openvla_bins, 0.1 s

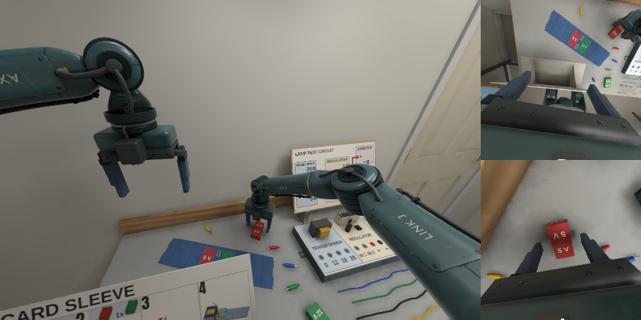R 74 277 673, -1 89 46, 93 18 -33, 74. L -171 55 321, 0 88 47, 99 -5 10, 110. Base. Camera 593, 0 -88 -47

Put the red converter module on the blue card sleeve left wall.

128 131 130 128 128 128 172 128 128 128 128 128 128 255 128 128 128
